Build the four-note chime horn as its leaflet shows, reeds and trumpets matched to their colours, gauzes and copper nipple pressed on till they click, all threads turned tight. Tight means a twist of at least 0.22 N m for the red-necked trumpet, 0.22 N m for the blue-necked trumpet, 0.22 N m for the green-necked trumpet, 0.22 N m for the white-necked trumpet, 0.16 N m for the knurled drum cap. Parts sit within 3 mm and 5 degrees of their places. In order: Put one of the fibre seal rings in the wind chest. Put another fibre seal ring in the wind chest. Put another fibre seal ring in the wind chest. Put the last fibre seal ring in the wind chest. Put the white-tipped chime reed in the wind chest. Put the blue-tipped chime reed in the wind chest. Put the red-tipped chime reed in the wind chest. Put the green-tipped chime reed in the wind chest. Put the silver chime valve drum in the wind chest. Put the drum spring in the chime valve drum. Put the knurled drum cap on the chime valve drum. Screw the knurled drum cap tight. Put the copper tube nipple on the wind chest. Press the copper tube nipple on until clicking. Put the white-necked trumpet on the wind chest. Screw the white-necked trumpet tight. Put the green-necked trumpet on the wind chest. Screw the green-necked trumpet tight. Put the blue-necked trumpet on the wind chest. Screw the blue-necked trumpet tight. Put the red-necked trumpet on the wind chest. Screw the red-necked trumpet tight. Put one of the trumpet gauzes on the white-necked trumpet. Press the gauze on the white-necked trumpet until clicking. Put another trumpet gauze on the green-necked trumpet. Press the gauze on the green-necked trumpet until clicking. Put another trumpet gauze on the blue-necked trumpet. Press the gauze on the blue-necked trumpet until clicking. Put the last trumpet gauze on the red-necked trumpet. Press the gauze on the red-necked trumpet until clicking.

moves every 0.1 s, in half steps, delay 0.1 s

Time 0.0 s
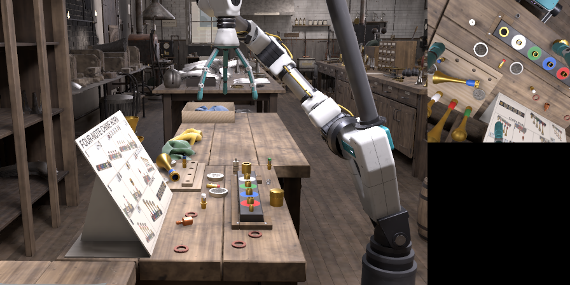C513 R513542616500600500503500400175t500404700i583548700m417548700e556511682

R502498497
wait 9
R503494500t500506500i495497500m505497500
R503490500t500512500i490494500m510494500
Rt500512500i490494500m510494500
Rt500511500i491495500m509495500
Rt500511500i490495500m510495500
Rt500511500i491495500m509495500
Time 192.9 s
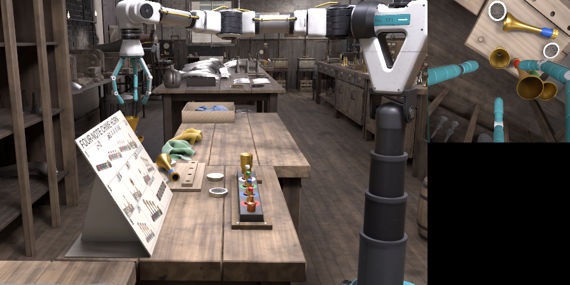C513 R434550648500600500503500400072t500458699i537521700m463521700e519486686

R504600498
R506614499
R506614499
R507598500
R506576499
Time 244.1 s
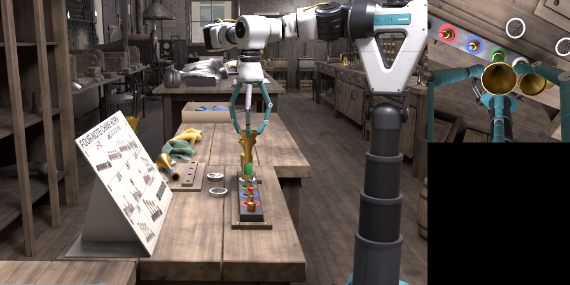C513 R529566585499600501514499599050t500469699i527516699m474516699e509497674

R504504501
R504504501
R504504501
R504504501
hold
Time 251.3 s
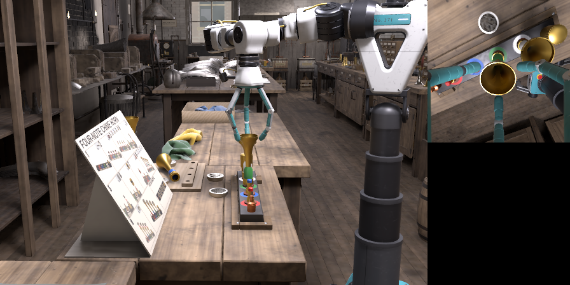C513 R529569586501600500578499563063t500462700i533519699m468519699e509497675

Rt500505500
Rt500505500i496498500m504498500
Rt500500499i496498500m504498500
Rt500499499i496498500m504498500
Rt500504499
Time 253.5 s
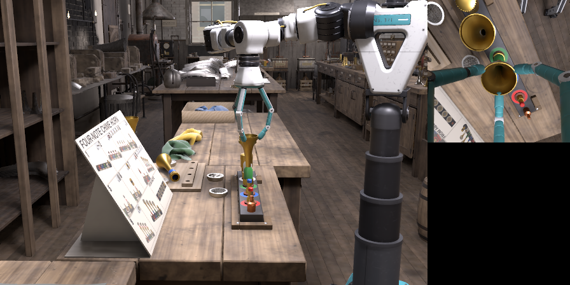C513 R528569585500600500542500409050t500470699i527517699m473516699e509498675

R506498502500646500500e501498506
R504498501500646500500
R504498501500646500500
R504498501500648500500t500519495i473486492m527485491
R504498501498648499500
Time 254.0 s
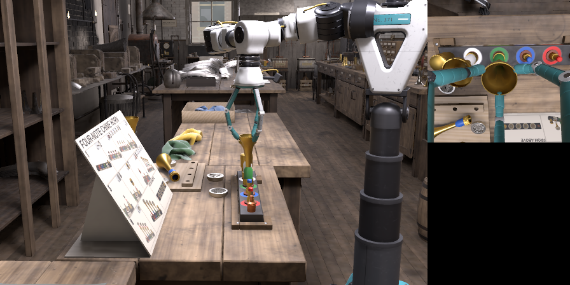C513 R528569586500600500437500422050t500470699i527517699m474517699e509499675

R504498501498648499500e501494506
R504498501500646500500
R503498500500646500500
R503498500500638500500
R503498500500598500500
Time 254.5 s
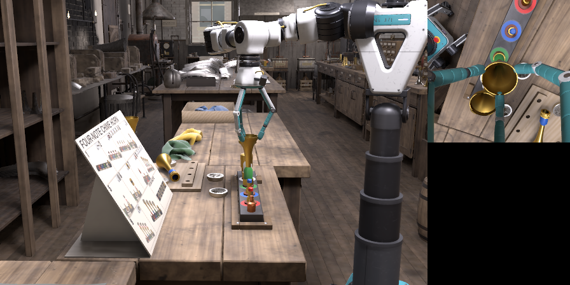C513 R529569586500600500403500523050t500470699i528517699m474517699e509499675

R503498502500550500500
hold
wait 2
Rt500514497i479490495m521489494
Rt500505499i493497499m507496499
Rt500499500i501500500m499500500
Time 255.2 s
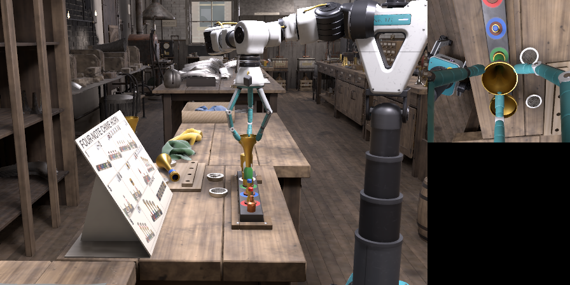C513 R529569586500600500421500561051t500469699i529517700m474517699e509499675

Rt500499500i501500500m499501500
R503498500t500499500i501501500m498501500
Rt500498500i501501500m498501500
Rt500495500i504503500m495502500
Rt500495500i503502500
Ri502501500
Rm498500500
R503496500500492500500
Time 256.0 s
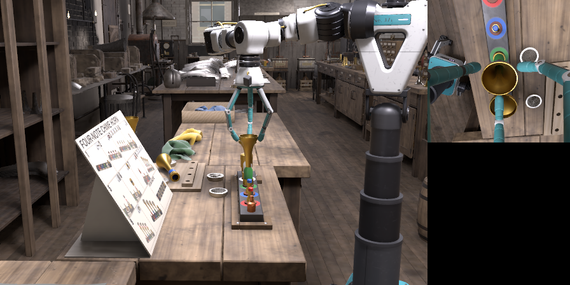C513 R529569586500600500421500561064t500462699i533520700m468520699e509499675

R503496502500452500500t500500501
R503498502500404500500
R503498502500370500500
R503498500500356500500e499490504
R503498500500354500500
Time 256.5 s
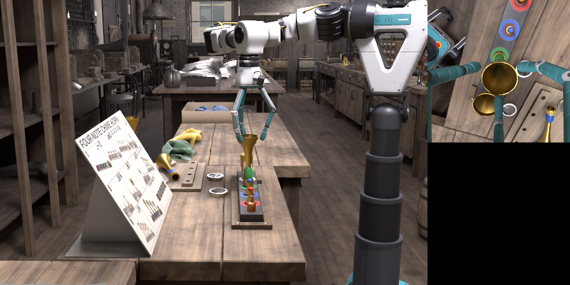C513 R529569586500600500400500509064t500462700i533520700m467519699e509499675

R503496500500354500500
R504498501500354500500
R504498501500352500500
R504498501500352500500
R503496500500352500500
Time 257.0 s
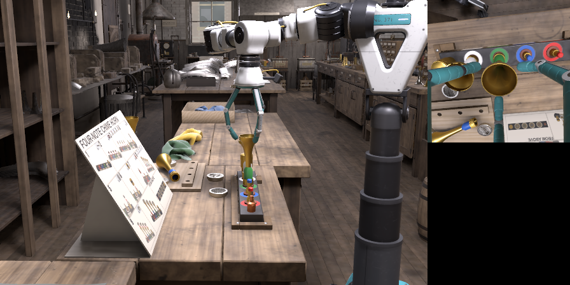C513 R529569586500600500449500414064t500462700i533520700m467519699e509498675

R502496501500354500500
R502498501500354500500
R503498502500354500500e500490507
R504498501500354500500
R503496500500354500500
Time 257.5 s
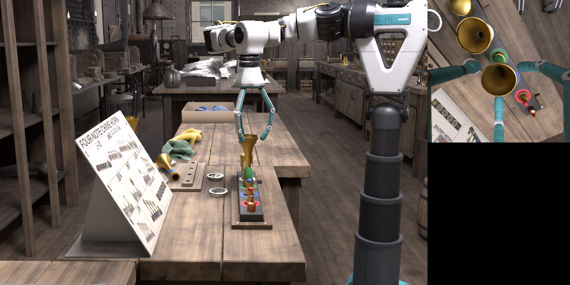C513 R529569586500600500554500416064t500462700i533520700m467519699e509498675

R503498500500352500500
R503498500500352500500
R504498501499352502500
R504496501499354502500
R503496502500354500500
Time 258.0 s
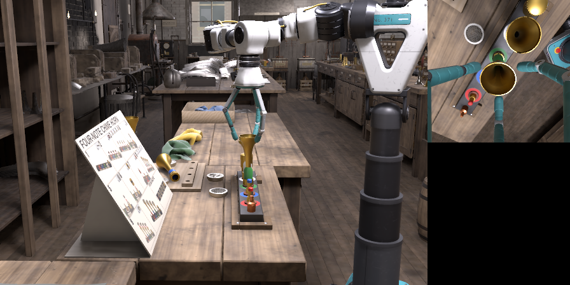C513 R529569586500600500599500513064t500462700i533520700m467519699e509498675

R503496502500354500500e500488507
R503498500500362500500t500503500i497498500m502499500
R503498500500402500500t500506500i496497500m504497500
R504498501500450500500i496497500
R503498502t500506500i495497500m504497500
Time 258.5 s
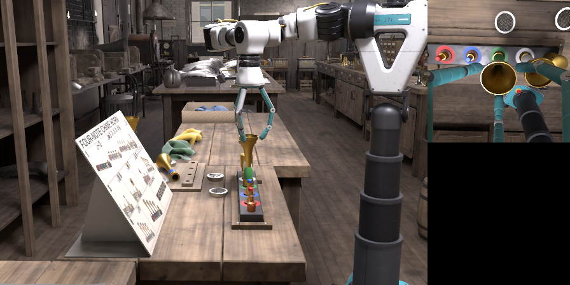C513 R529569586500600500547500588057t500466700i530518700m470518699e509497675

Rt500501500i495497500m504498500
Ri499500499m504498500
Rt500503499i498498499m501500500
Rt500512497i488493497m510494497
Rt500520495i478487494m520489494
Rt500524493i472484491m526485491
R503496502500508500500
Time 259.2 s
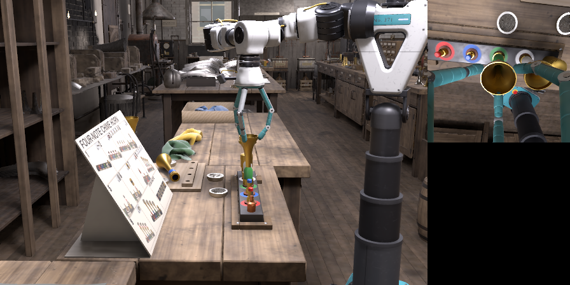C513 R529569586500600500544500590050t500468699i527516699m473515699e509497675

R503496502500550500500
R503496502500598500500i473483491
R503496502500632500500
R503496502500644500500
R503496502500648500500
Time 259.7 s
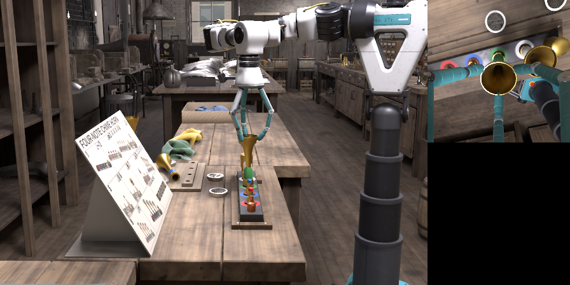C513 R529569585500600500579500561049t500468699i526516699m474515699e509497675

R503496502500648500500
R503496502500648500500i475482491e501496506
R505496503500648500500
R505496503502648501500
R506496502502648501500
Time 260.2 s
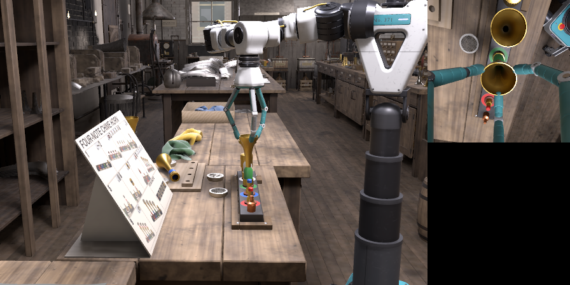C513 R528569585500600500590499456049t500469699i526516699m473515699e509497675

R506496502500648500500
R506496502500648500500
R506496502500648500500e500494507
R506496502500648500500
R506496502500650500500
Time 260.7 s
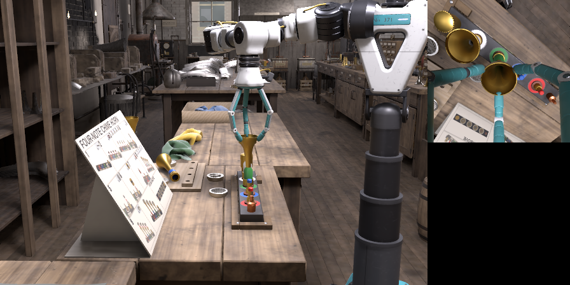C513 R528569586500600500500500400049t500469699i526517699m473516699e509498675

R506496502500650500500
R504496501500648500500
R504496501500648500500t500521495i474481491m525483491
R504496501500648500500
R504496501500648500500
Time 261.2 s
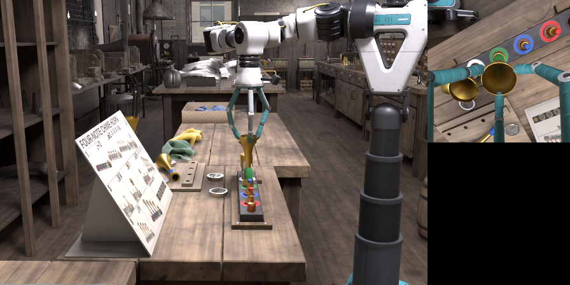C513 R528569586500600500410500457049t500469699i527516699m474516699e509499675

R504496501500646500500e500496503
R504496501500638500500
R504496501500598500500
hold
hold
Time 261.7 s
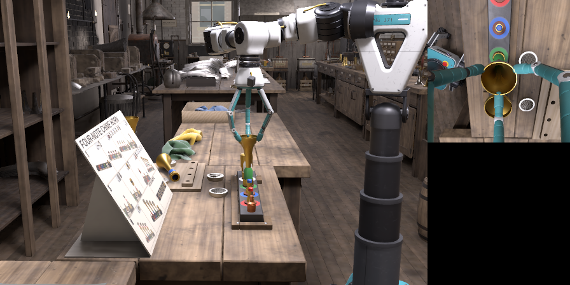C513 R528569586500600500417500556049t500469699i527516699m474515699e509499675

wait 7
Rt500511498i487490496m513492496
Rt500499500i500500501m500500501
Ri501500500m499500500
R504496501t500499500i501501500m499501500
Rt500499500i501501500m499501500
R504496501t500498500i502501500m498501500
Rt500495500i504502500m495502500
